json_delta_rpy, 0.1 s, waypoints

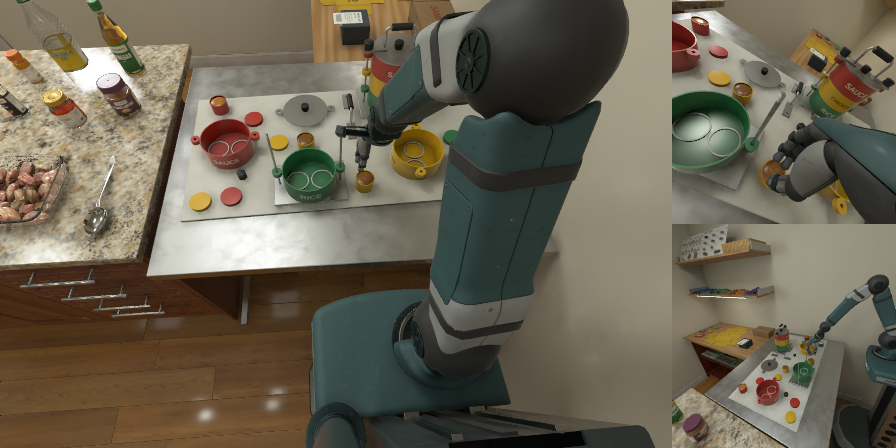R 505 66 133, -21 17 -96, 96 -17 -24, 16, tips 15 31 124, 24 63 125, 7 63 125. Base. Head -4 62. Camera 4 168 764, 46 -3 -88, -7 -100 0

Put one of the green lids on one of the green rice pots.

{"arm": {"position": {"x": 18.5, "y": -21.4, "z": 0.0}, "rotation": {"roll": 0.2, "pitch": 0.0, "yaw": 0.3}, "grip": 0.55, "thumb": {"thumb_x": 0.0, "thumb_y": -23.0, "thumb_z": 0.0}, "index": {"index_x": 0.0, "index_y": 22.0, "index_z": 0.0}, "middle": {"middle_x": 0.0, "middle_y": 22.0, "middle_z": 0.0}}, "base": {"forward": -0.2, "left": 0.0, "turn_left": 0.0}, "head": {"pan": 0.8, "tilt": -0.8}}
